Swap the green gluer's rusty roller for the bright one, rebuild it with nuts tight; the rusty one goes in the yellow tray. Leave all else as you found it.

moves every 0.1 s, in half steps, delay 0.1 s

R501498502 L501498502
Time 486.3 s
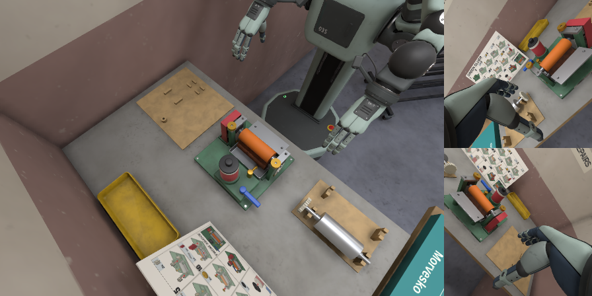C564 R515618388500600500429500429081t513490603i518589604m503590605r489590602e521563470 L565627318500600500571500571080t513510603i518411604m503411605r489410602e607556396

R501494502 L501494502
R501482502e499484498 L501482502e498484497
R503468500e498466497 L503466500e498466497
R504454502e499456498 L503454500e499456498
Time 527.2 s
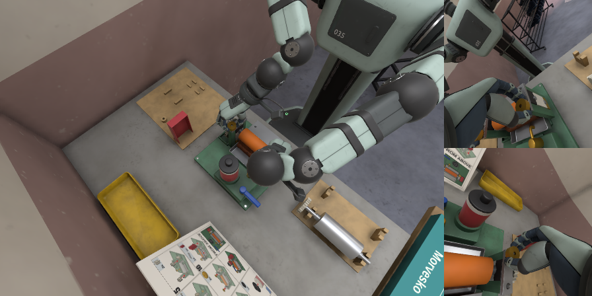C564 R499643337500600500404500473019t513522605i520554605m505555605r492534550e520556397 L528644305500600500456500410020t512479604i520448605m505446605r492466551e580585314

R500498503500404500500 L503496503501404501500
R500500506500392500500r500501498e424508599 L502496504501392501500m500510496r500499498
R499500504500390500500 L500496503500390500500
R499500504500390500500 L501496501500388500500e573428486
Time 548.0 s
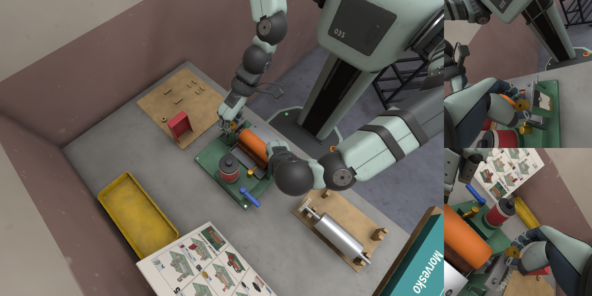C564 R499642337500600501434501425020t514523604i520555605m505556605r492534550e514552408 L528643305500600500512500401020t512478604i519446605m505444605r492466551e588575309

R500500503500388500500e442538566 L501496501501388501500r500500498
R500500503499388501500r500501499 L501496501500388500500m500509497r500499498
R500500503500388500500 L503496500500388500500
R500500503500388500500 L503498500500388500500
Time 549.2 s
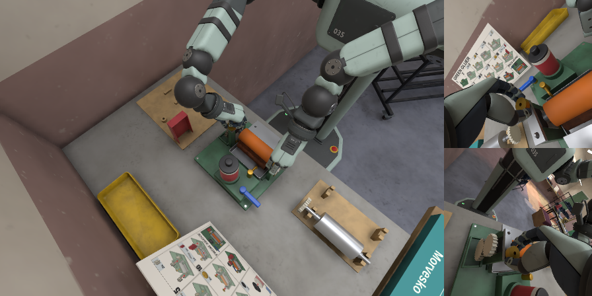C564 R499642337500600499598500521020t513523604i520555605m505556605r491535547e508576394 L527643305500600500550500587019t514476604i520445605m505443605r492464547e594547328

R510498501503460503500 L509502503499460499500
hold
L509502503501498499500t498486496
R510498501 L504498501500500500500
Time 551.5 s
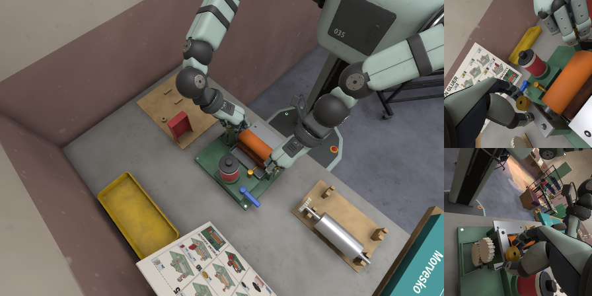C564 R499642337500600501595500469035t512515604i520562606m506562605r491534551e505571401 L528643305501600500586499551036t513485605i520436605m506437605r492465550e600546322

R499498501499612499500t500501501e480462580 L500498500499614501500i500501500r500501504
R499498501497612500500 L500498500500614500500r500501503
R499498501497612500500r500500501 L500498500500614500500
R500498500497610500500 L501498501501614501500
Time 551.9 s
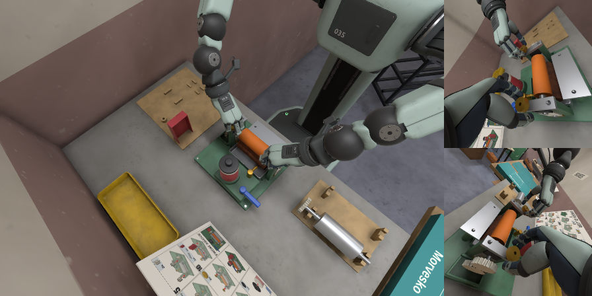C564 R499642337500600501541501409035t512515605i520563606m506563605r492534555e501561418 L528643305501600500596499471036t513485605i520436605m506436606r492466555e609553310

R500498500499610501500 L501500501501612501500
R500498500500610500500 L503500500500612500500
R501498499499612499500 L504500501500612500500
R501496499497612500500 L503500503500610500500
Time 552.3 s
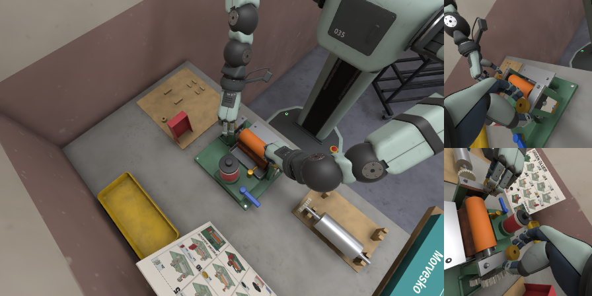C564 R499642337501600501460501408035t512515605i520563606m506563605r492534555e507554419 L528643305500600500541500409036t513485605i520436605m506436606r492466555e598564307

R503496497499610501500 L503500503499610499500
R504498498499610501500 L503500503499610499500e425586537
R503500500500604500500 L503500503499602499500
R504500501500566500500 L502498504500564500500
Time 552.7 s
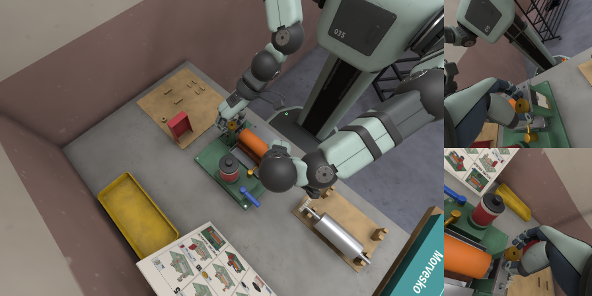C564 R499642337500600500406500467035t512515605i520563606m506563605r492534555e521551400 L528643305500600500460500408035t513485605i520436605m506436606r492466555e582582312

R504498501500524500500
L504496504499502499500
hold
R501500501
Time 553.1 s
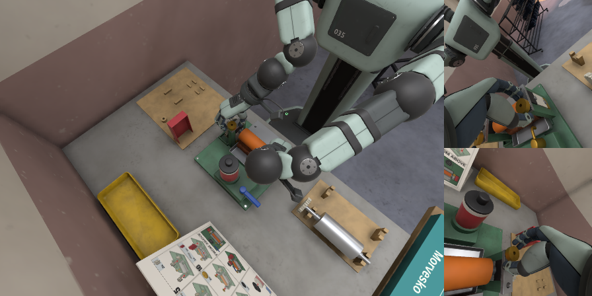C564 R499642337500600500401500486035t512515605i520563606m506563605r492534555e526554393 L528643305500600500444500417035t513485605i520436605m506436606r492466555e577587316

Rt500503500i500498500m500499501 Lt500497500i500502500m500502500
Rt500506500i500494500m500496501 Lt500494500i500505500m500506500
Rt500507500
Rt500507500i500494500m500494500 Lt500495500i500505500m500506500
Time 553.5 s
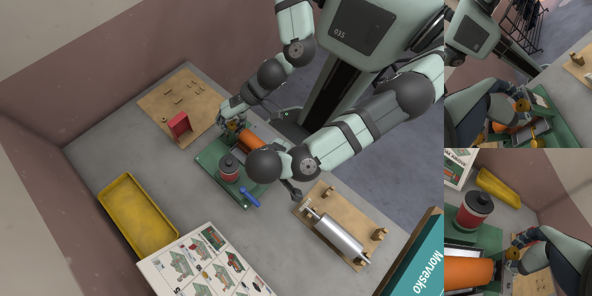C564 R499642337500600500401500486028t512519605i520559606m506561606r492534555e526554393 L528643305500600500444500417029t513481605i520440605m506440606r492466555e577587316

Rt500504500i500494500m500494500 L504498504t500499500i500505500m500506500
Rt500500499i500494500m500494500 Li500505500m500506500
Rt501507498i499497499m500497499 Li500505500m500501499
Rt501514496i499495498m499496497r500500498 Li500505500
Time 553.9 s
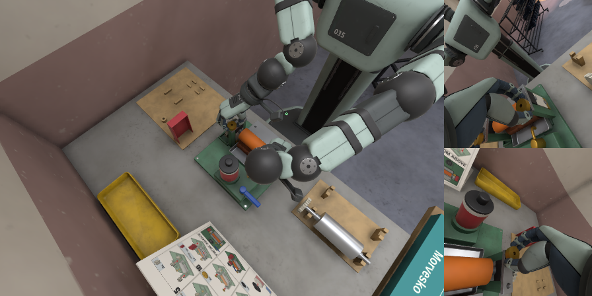C564 R499642337500600500401500486023t512520605i521555606m506556606r492534555e526554393 L528643305500600500444500417023t513481605i520445605m506445606r492466555e577587316

Rt502521494i498493497m499493496 Lt500494499i500501500m499504499
Ri499492497r500500497 Lt500488497i499503498m499507498r500500499
R500498503500498500500i499491497m500492497 L503500503500498500500t501485496i499505498m499509498r500500497
R500498503500484500500r500500498 L503500503500484500500
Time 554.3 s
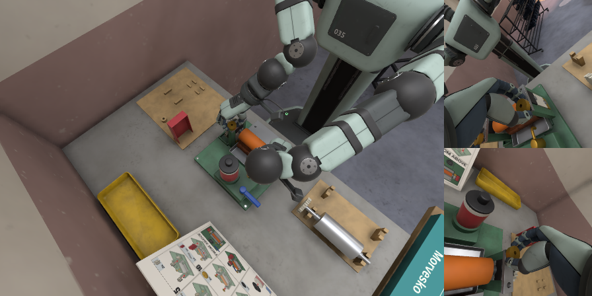C564 R499642337500600500401500486020t512523604i520555605m505557605r492534552e526554393 L528643305500600500444500417021t513480605i520446605m505445606r492466555e577587316

R500498503500464500500r500500498 L503498503500464500500i499506499
R500498503500434500500r500500498 L504498504500432500500m500508497r500500498
R499498501500404500500e432490582 L503498503500404500500r500500498
R500498503500392500500r500500498 L502498504500392500500t501486497i499506498r500500498
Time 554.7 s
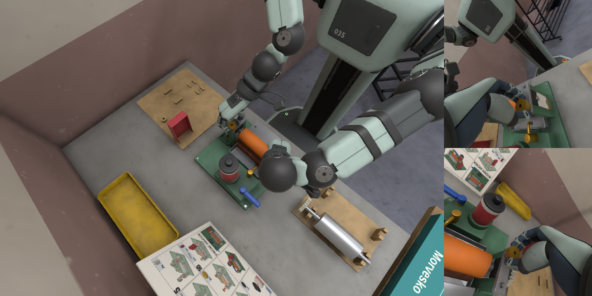C564 R499642337500600501413501450020t513523605i520555605m505556605r492534550e522551400 L528643305500600500479500402020t512479604i519447605m505445606r492466552e582581312

R500498503499390501500 L500498503500388500500t502485496m500510496r500500498
R499500501499388501500 L501498501501388501500t501486497m500509497r500500498
R499500501500388500500r499501499 L503498500501390501500t502485496m500509496r500500498
R500500500500388500500e460542523 L501498499500390500500t502483495i499506498m499510496r500499498
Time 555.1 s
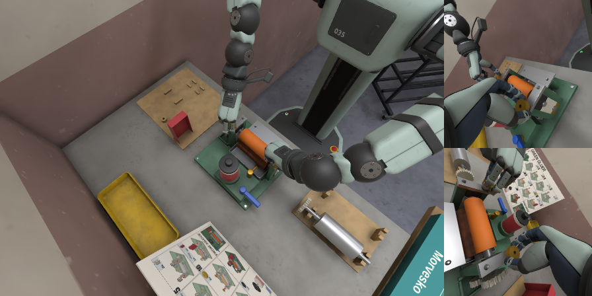C564 R499642337500600500478500402020t513523605i521555605m505556605r492534548e507553418 L528643305500600501558500419019t511478605i519447605m506445606r492466549e598565307

R501500501500388500500 L503498497500388500500t503482495i499507498m499511496
R501500501500388500500 L504498498500388500500t503483495
R503500500501386501500t500518495m500494498r500501499 L504498498500388500500i499508497m500512495r499499499e510462528
R504500501501388501500 L506500497500390500500
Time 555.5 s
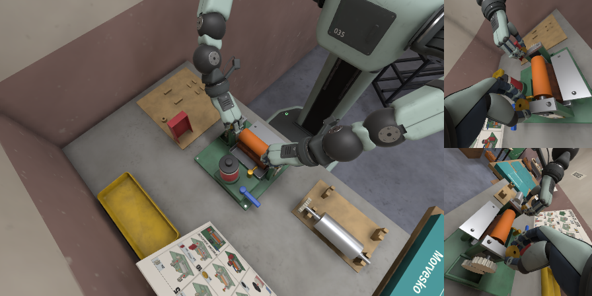C564 R499642337500600500566500425020t514523605i521556605m505556605r491535548e502563415 L528643305500600501600500500019t512477604i520446605m505444606r492465547e608551312

R506500500501388501500 L506500497499390499500
R507500501501386501500 L507500498500388497500
R508500500501386501500 L507502498500388497500
R510500501504386501500 L507502498500388497500
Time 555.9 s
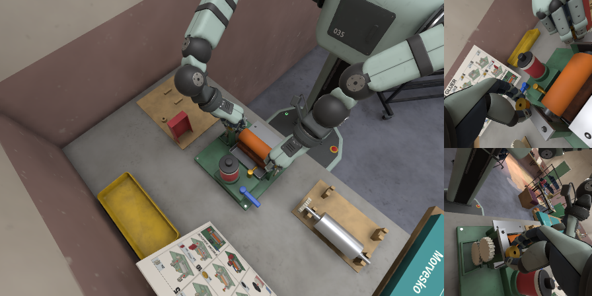C564 R499642337500600499599500488020t513523605i521556605m505556605r491536547e505570402 L527643305500600501575500566019t514477604i520446605m506444606r491464547e600546322

R513498501504394501500 L508502500499394499500
R513498501503432503500 L510502501500432500500
L510500501500474500500
R513498501501496501500t499519494
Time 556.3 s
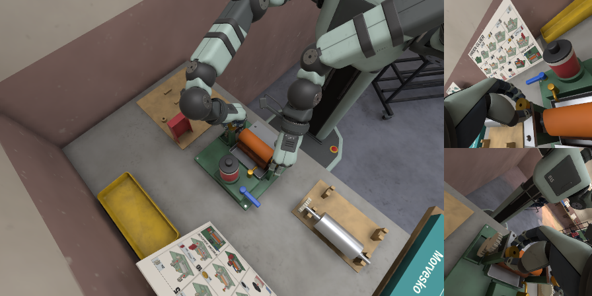C564 R498642337500600499588500547020t514522605i521555605m505555605r491536547e512583387 L527643304499600500524501597019t515478604i520446605m506445606r491464547e586549335

Lt498484495m499511496r500499500
hold
R506498503500500500500 L506498500500500500500
hold
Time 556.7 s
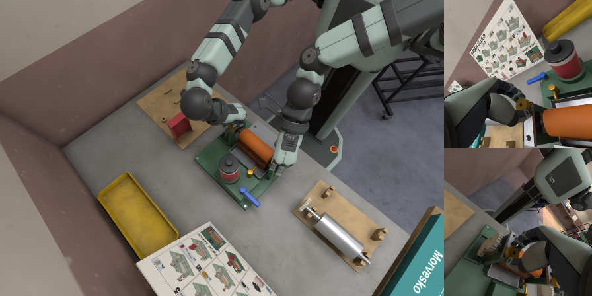C564 R498642337500600499588500547020t513523605i521555605m505555605r491536547e512583387 L527643304499600500524501597019t515478604i520446605m506445606r491464547e585549336

R509498503
hold
Rt500516495i498493498m500495498 Lt498486496i499507498m499509496
R510498501t500507498i499497499m500498499 L508500500t499494499i499503499m500504499
R513498501503502500500t500499500i501500500m500501500 L510502501501502496500t501500500i500499500m501500500
R513498501503504500500i501501500 L511502502501504496500t500501500m500499500
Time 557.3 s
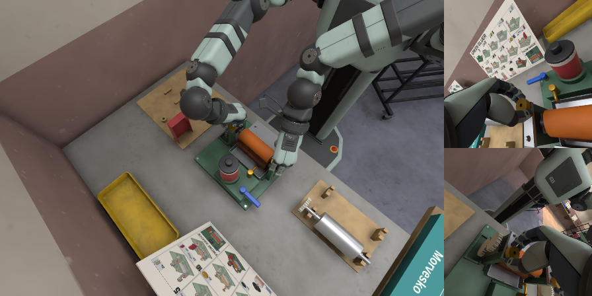C564 R498642337500600499588500547021t513522605i520555605m505556605r491536547e512583387 L527643304498600499524501597020t515479605i520446605m505445606r491463547e585549336

R510500501501506501500m500501500 L509502503501508499500i500499500m500499500
R507498501501516501500t500501500i500502500m500502500 L506502503501516499500t498501500m500499500
R506498503500528500500t500500499i500503500m500503500 L503500503501526499500t499502500i500499500m500498500
R502500504500556500500t500496499i500506500m500506500r500499502 L503500503501556499500t499505500i499495500m500493500r500501502
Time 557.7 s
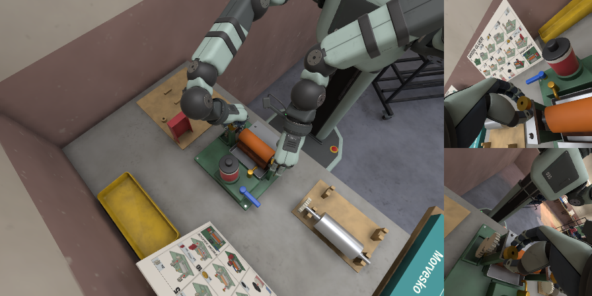C564 R499642336500600500592500539026t513518605i521557605m505558605r491536547e512583388 L528643304500600500533500594024t515480605i521443605m506444606r491463547e587548335

R499500504500590500500t500495499i499506500r500499504 L502498504500590500500i499493500r500502505
R500496503499608499500i499504500r500498505 L502496504500608500500t499503499i499494499m500495499r501502505
R500496503497612500500t500499500r500499505 L501496501499612501500t499501500i500498500r501501505
R499498501497612500500t500501500r500499504 L500496500500610503500r500501504
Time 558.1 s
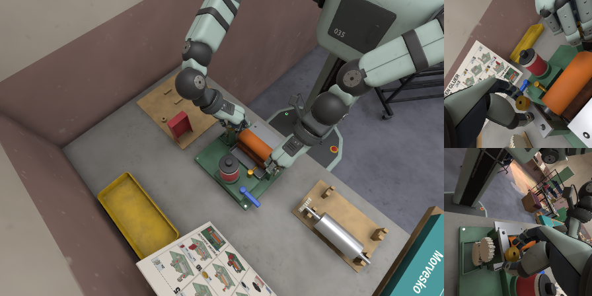C564 R499642337500600500593500464037t512514604i520563605m505563605r491534552e504568404 L528643305501600500589499545035t514484604i520436605m506437605r492466552e603546320

R499498501499612499500r500500503e483456580 L500498500501612501500
R499498501499612499500 L500498500500612500500t499500500i500501500r500500502
R499498501497612500500 L500498500499612501500
R499496501497610500500 L501498501500612500500
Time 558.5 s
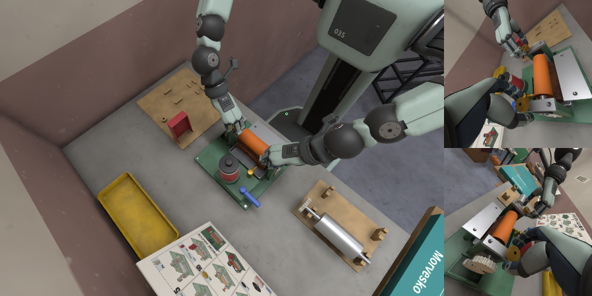C564 R499642337500600501534501406035t513515604i520563605m505563605r491534555e503558420 L528643305500600500593500464035t513485605i520437605m506437605r492466555e607554310

R500496500497610500500 L503500500500612500500
R500498500497610500500 L503500500500612500500
R501498499500610500500 L503500500500612500500
R503498497500612500500 L503500503500612500500
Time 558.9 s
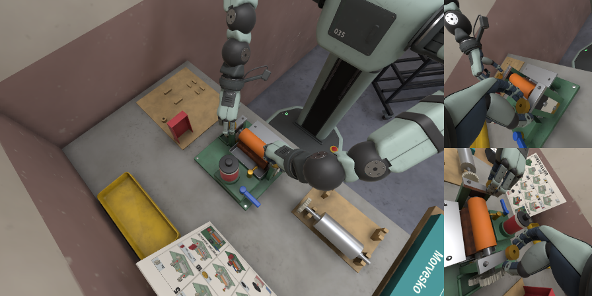C564 R499642337501600500464501407035t513515604i520563605m505563605r491534555e507553419 L528643305500600500545500411035t513485605i520437605m506437605r492466555e599563308

R503498497499612501500 L504500501499610499500
R501498499499610501500 L504500501499608499500e426586532
R503498500499608499500 L503500503499608499500
R504500501499574499500 L502498507500574500500
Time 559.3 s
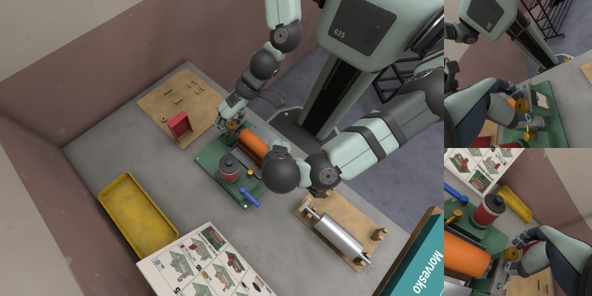C564 R498642337500600500404500473035t513515604i520563605m505563605r491534555e525552396 L528643304499600500455500411035t513485605i520437605m506437605r492466555e580585314

R504500501500530500500 L502498507499528499500
L504496504499504499500
hold
R503500500500500500500t500501500m500499500 Lt500499500i500501500m500501500
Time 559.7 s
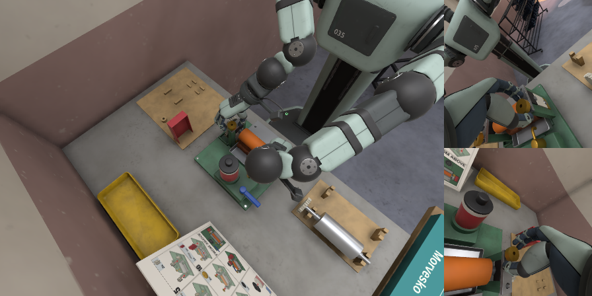C564 R499642337500600500401500486035t513515604i520563605m505563605r491534555e527553393 L528643305500600500444500417035t513485605i520437605m506437605r492466555e578587316

R501500501t500504500i500496500m500496500 Lt500495500i500505500m500504500
Rt500505500m500495500 Lm500505500
Ri500496500m500495500 Lt500495500i500505500m500505500
Rt500504500i500496500m500495500 Lt500496500i500505500m500505500
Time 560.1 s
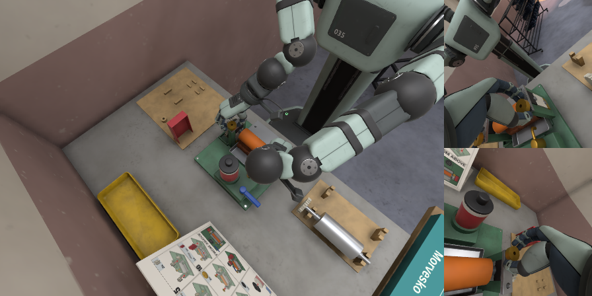C564 R499642337500600500401500486028t513519604i520560605m505559605r491534555e527553393 L528643305500600500444500417027t513481605i520441605m506441605r492466555e578587316

Rt500504500i500496500m500495500 Lt500501500i500505500m500505500
Rt500504500i500496500m500495500 Lt500501500i500505500m500505500
Rt500499500i500496500m500501500 Li500505500m499500500
Rt500501500i500499500m500499500 Lt500496499i500501499m499501499
Rt500507498i499498499m500496498 Lt501489498i499504498m499504498r500500499
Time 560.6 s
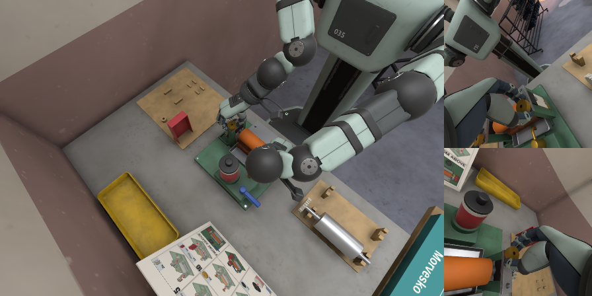C564 R499642337500600500401500486023t513520605i520555605m506557606r491534555e527553393 L528643305500600500444500417023t513481605i520447606m505444605r492466555e578587316

Rt501513497i499496499m499492498r500500498 Lt501486497i499506498m500507498r500500497
Rt501513497i499495499 Lt501488497
Rm500493498r500500498 L502498504500498500500t501488497m500507498
R501498501500486500500m500493497r500500498 L503498503500486500500i499506498r500500498
R501498501500468500500r500500498 L503500503500470500500t501488497r500500498
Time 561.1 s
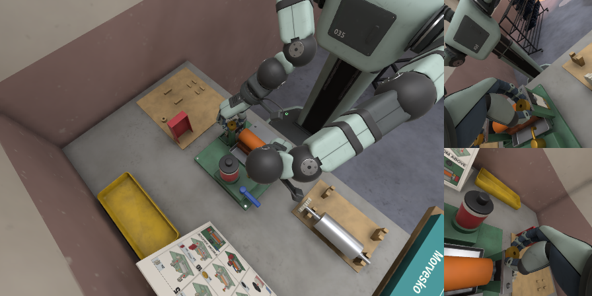C564 R499642337500600500401500486020t513523604i520555605m505556606r491534553e527553393 L528643305500600500444500417020t513479604i520447605m505445605r492466553e578587316

R500500503500440500500t500511497r500500498 L503498503500438500500t501487497i499507498m500508497r500500498
R500500503501410501500e436488575 L503498503500408500500t501486496r500500498
R500498503501394501500t499512497r500501498 L503498503500394500500t501485496i498508498m500509497r500500498
R499500504500390500500t499514496i499494498m500492497r500501498 L502498504500390500500t502484495m499510496r500500498
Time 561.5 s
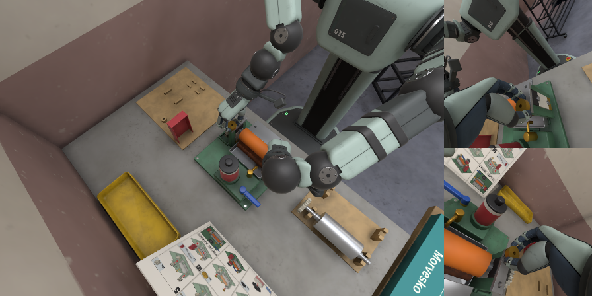C564 R499642337500600501417500445020t514523604i520555605m505555605r491534551e520550403 L528643305500600500485500401020t512478604i520448605m506445605r492466550e585578310

R499500504500388500500t499516495i499493498r500501498 L501498501501388501500r500499498
R500500503500390500500t499517495m500491497r500501498 L503498500501388501500e573436489
R500500503500388500500t499516495 L503498500500386500500t502484496i499508497
R500500503500386500500r500501498 L503498500500388500500
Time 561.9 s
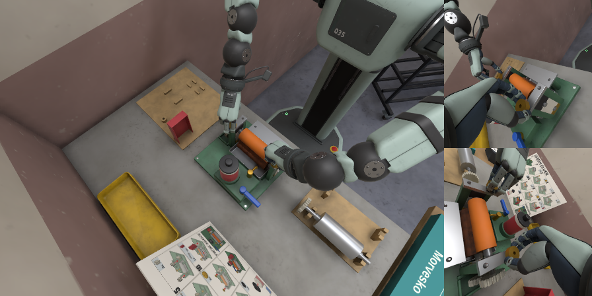C564 R499642337500600501494501400019t514523604i520555605m505555605r491536548e504555420 L528643305500600500571500430019t513478604i519447606m505445605r492465548e604559307

R500502503500386500500 L504498498500390500500r500499499
R501502501501388501500 L504498498500388500500
R501500501501388501500 L506500500500388500500
R504500501501388501500 L507502498501388499500e462472550
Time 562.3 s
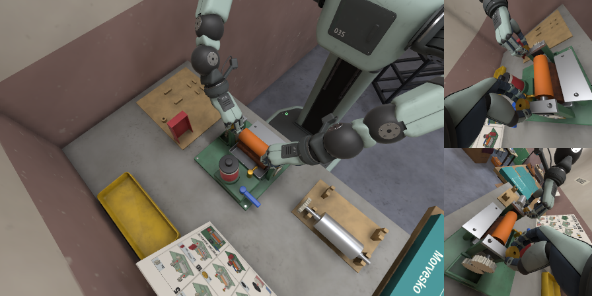C564 R499642337500600500563500422019t513523604i520555605m505555605r491536546e503561415 L528643305500600500600500495019t513477604i520447605m505444605r492464547e609551311

R504502501501388501500 L507502498501388499500
R507500501501388501500 L508502500500388497500t499487496i498510497
R507500501504388501500 L508502500500390497500
R508500500504390501500 L508502500499392499500
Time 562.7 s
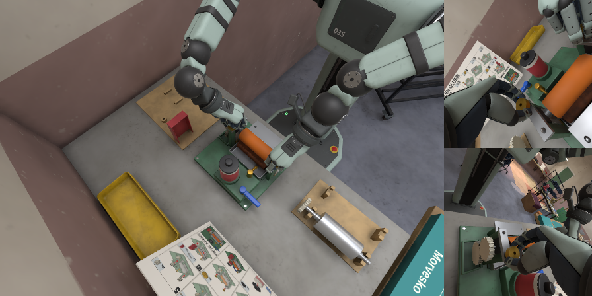C564 R499641337500600499600500494019t513523604i520554605m505555605r491536546e506573398 L527643305500600501571500570019t515477604i520446605m505444605r492464547e597546324

R511496500503424503500 L510498501499424499500
R510492501501470501500 L510494501499468499500t497486496
R510490501 L510492501
hold
